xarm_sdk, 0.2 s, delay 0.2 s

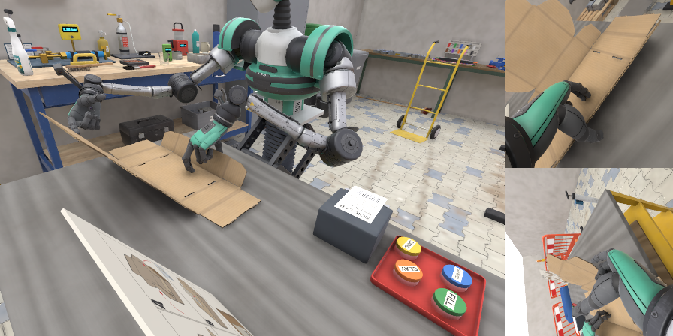R 676 -118 151, -4 98 20, 72 16 -67, 72, tips 15 -12 123, 15 105 123, 6 44 74, -10 40 66, -21 39 59. L 459 103 22, -10 0 -100, -95 31 9, 75, tips 15 -2 124, 23 -92 125, 6 -92 125, -10 -40 66, -21 -39 59. Base. Camera 871 670 409, -64 -59 -49, -70 71 7
right.set_servo_cartesian([675.9, -117.8, 150.7, -73.5, -45.7, -9.7])
right.set_gripper_position(637)
right.move_thumb(14.7, -12.4, 122.8)
right.move_index(15.3, 105.5, 123.5)
right.move_middle(6.5, 43.6, 74.3)
right.move_ring(-9.7, 40.1, 65.9)
right.move_little(-21.1, 39.5, 59.1)
left.set_servo_cartesian([459.4, 103.4, 21.9, 174.7, -1.8, -107.9])
left.set_gripper_position(665)
left.move_thumb(15.4, -1.7, 124.5)
left.move_index(23.2, -92.1, 124.8)
left.move_middle(6.4, -91.6, 125.2)
left.move_ring(-10.0, -39.9, 65.6)
left.move_little(-21.4, -38.6, 59.1)
base.move(0.0, 0.0, 0.0)

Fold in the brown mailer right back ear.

right.set_servo_cartesian([658.2, -97.0, 92.7, -106.7, -46.9, 20.8])
right.move_thumb(14.9, -13.2, 122.5)
right.move_index(15.1, 104.8, 123.5)
right.move_middle(6.5, 43.5, 74.3)
right.move_ring(-9.8, 40.3, 65.5)
right.move_little(-21.7, 39.6, 58.7)
left.set_servo_cartesian([457.8, 103.3, 11.9, 172.8, -2.2, -107.9])
left.set_gripper_position(700)
left.move_thumb(15.4, -1.8, 124.5)
left.move_index(23.1, -92.1, 124.8)
left.move_middle(6.5, -99.7, 127.2)
left.move_ring(-10.0, -39.8, 65.6)
left.move_little(-21.1, -38.6, 59.1)
base.move(0.0, -0.1, 0.0)
